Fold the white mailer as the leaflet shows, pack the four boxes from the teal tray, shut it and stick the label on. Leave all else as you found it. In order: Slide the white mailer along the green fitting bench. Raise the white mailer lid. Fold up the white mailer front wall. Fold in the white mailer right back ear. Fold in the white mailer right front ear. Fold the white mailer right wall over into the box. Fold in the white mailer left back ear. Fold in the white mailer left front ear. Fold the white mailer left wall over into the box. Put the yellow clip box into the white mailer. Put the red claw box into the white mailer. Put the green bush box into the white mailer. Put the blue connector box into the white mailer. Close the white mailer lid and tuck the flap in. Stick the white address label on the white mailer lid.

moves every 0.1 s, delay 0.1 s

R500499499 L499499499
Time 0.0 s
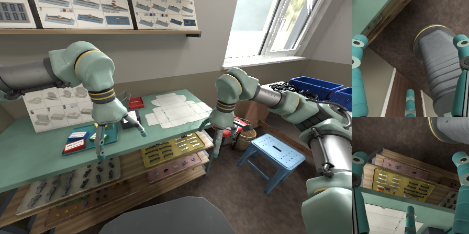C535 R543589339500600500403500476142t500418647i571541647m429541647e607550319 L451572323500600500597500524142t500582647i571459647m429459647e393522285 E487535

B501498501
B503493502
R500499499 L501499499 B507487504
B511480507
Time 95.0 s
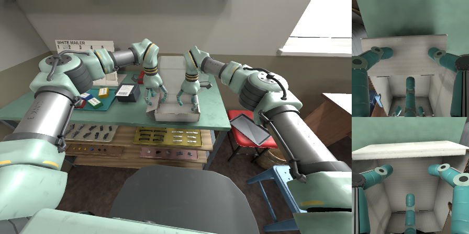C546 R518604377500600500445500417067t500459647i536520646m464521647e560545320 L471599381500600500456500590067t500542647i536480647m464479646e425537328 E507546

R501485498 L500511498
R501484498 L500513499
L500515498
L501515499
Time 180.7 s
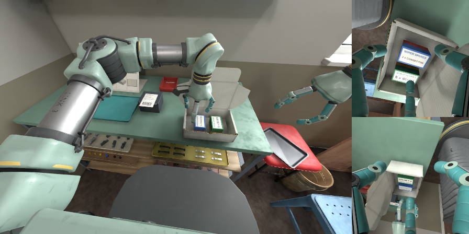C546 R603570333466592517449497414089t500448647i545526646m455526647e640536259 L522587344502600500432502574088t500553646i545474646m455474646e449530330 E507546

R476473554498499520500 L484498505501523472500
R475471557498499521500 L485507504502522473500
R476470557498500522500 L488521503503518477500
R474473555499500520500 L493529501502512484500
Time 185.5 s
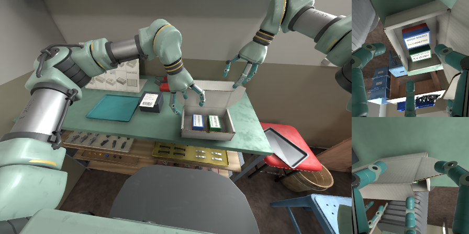C546 R566564372476597501566517427088t500447647i546526646m455524646e597520305 L511570345532595502495500600090t500553647i547473647m455474646e427526326 E507546

L510460544512546506500
Rm500501500 L517471553509543504500
L518482553507538502500
Rm501501500 L517490550506533501500
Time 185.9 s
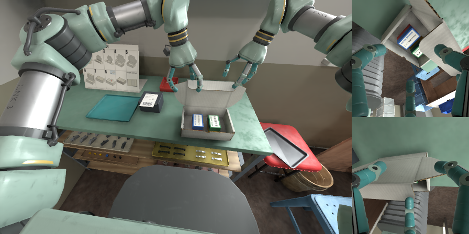C546 R566564373476597501566517427090t500447647i546526646m453525647e597520305 L514558359525597500545489589089t500553647i546474647m455474646e442516325 E507546

L514496545505530500500
Rm502501500 L510511540505527500500
Rm503501500 L507527535506524499500
R498497501m503502500 L503529524505517499500
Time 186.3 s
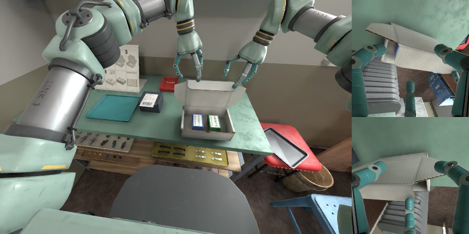C546 R566564372476597501566517427090t500447647i546526646m452525647e597520304 L519558374524597496571485568089t500553647i546474647m455474646e459518325 E507546

R495493503500500500500 L500520513
R491493505500499500500m504502500
R488495506500498500500 Lm500500501
R489500505m500499500 Lm501500501
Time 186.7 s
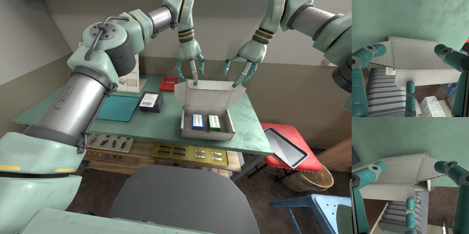C546 R564563374476597500567517427089t500447647i546526646m455527647e593520306 L519564378524597496579483559090t500553647i546474647m453474646e462521326 E507546

R494505503500499501500m499499500
R499508500500502507500 L497504499499497494500
R504509497500506514500m499500500 L494507498497493486500m503500501
R506509496499511519500 L492508498495489482500m503501501
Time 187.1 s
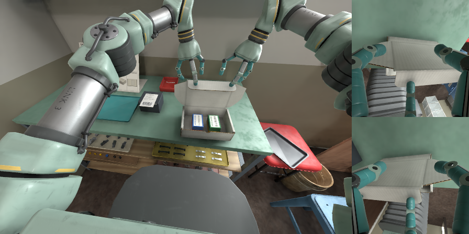C546 R563565375472596500566519428089t500447647i546526646m455526646e594522307 L519565379527596495577481560091t500553647i546474647m453472646e458523327 E507546

R505509495497514519500 L491508496494486482500
R505509494494520513500 L492508495492480488500
R505509492490525506500 L492508493490474495500m503502500
R505509490488529502500 L492509491488470500500m503502500
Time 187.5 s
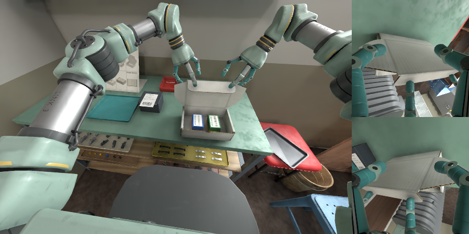C546 R564568374455589502549526417090t500447647i546526646m454527646e604529303 L517567378544590495562474574090t500553647i546474647m454473647e444529329 E507546

R506509488486531501500 L491509490486469501500
R504510487486531503500 L492511488485469499500m502502500
R501510486485530507500 L495511486484470496500
R496510486486527511500 L500511485484473491500i500497500
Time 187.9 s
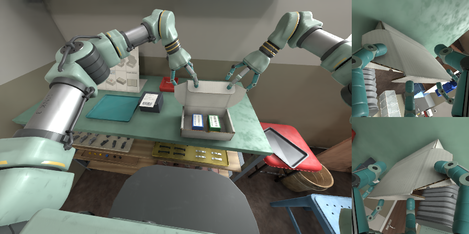C546 R566571371454589504517513402090t500447647i546525646m454528646e610532300 L515570375546589496533487593089t500553647i546477647m455472647e436532329 E507546

R491509486486523515500i499503501m501497501 L505510484484476488500m501505500
R485508487487516517500 L511509484484483485500i499495500
R481506489488508518500m502495501 L516508485484491485500i498494500m501506500
R483504492491503514500i497505500 L514505489488497488500
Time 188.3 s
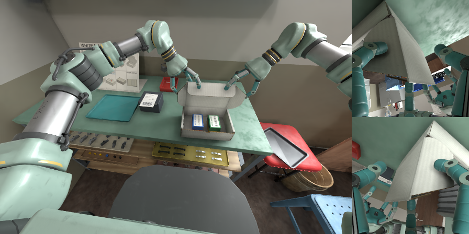C546 R564573367442581503493498400091t500447647i548524647m454528647e615539297 L517573371558581494509501600090t500553647i549478646m455472646e429541330 E507546

Ri496505500 Li496494501
Rm501497500 Li495494501m501504501
Ri496504500 L503500497i495495501
Ri496503500 Li494497501m500503501
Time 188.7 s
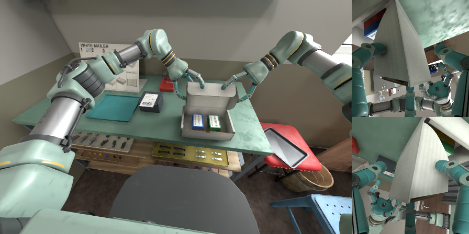C546 R560574365434575499492491401090t500448647i547527647m454526647e615541298 L519574369564575488509508599091t500553647i548472647m455475646e429544330 E507546

Li494499500m500502500
Ri496502500m501499500 Lm500501500
Ri496501500 Li495500500
Ri496501500 Li495501500m501500501
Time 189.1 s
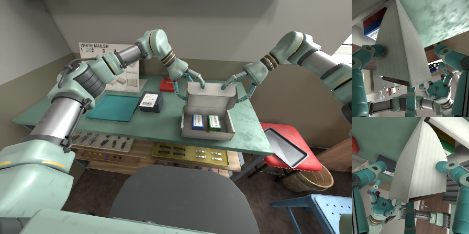C546 R560574365434575499492491401090t500448647i546528647m454525647e615541298 L520574369565575488509509599090t500553647i546471647m454476646e430544330 E507546

Ri496500500m501500500
R496501496501498500500 L501501495501501500500i495502500m501499501
R494505486505492500500 L501505485505507499500m502499500
R492509477508486500500i496500500m501501500 L501509476508514498500i495502500
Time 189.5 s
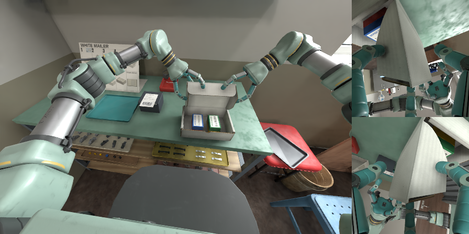C546 R560574365434575499493492401090t500448647i546528646m454525647e616542297 L520574368565575488509508599091t500553647i546472647m453475647e429545330 E507546

R490514471510481499500 L501514470511519499500e495515500
R489517470510479497500i496499501m502500500 L502517469511522501500i496502500e499512500
R489519472509478494500m503500500 L503519470510523505500m503500500
R490520475508478491500 L503520474508522508500i497502500m504500500
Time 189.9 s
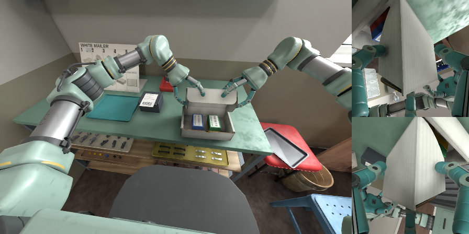C546 R558579356436577493513502401090t500448647i545527647m453527646e619544294 L520579360562577483529497596091t500553647i545472647m453473647e427548330 E507546

R490521479505478488500i497499500 L504521477506521511500i497503500m504501500
R490520482503481485500 L504520481505519514500
R492516485502486482500 L503516484506514517500m504502500
R494512487503492480500 L502512486508508519500
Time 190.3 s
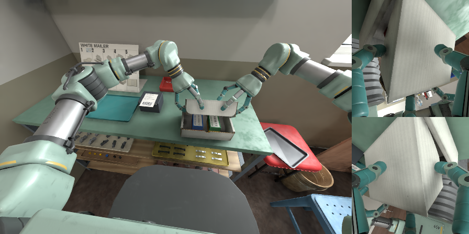C546 R555586349449585485535504407090t500448647i545527647m454528646e617542296 L521586352547585476551496586090t500553647i545474647m453473647e434544331 E507546

R496507488506498478500m503498500 L500507487510502520500
R497505488508503478500 L499504488513497520500i497501500
R499504489511506478500i499499499 L497505489515494519500m503502500
R500507488513507480500i502500500 L497507489516492517500
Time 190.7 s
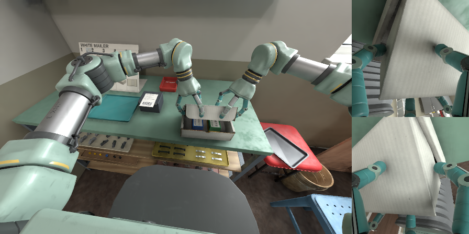C546 R555589346471595489538501408089t500446647i543526647m455527646e616536296 L521589349527595485553498584090t500554647i545474647m455473647e441536330 E507546

R502510487516509482500m501498501 L495510488518491514500m502502500
R504513486518510485500 L493513487520490512500t500498500
R505516486519510486500t500502500 L491516487522491510500t500497499i499500500
R504516487516507488500i501500500m502498500 L491516488518492509500i502499500m502502500
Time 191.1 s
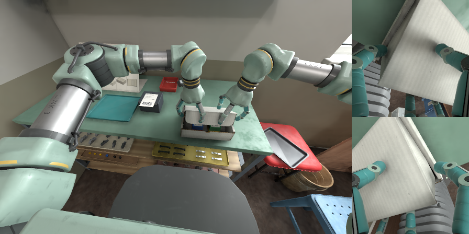C546 R557593343490599509530511405090t500446647i545526647m454527647e618535294 L519593346511599507546489588089t500554647i543475647m455473647e443530330 E507546

R503509489504504492500 L493510490506496507500
R501502492492501497500t500503500m503497500 L495502493493499505500m502502500
R501497495483499500500 L497498495484501504500t500496500
R499496497479499501500t500505500 L498497497479501503500
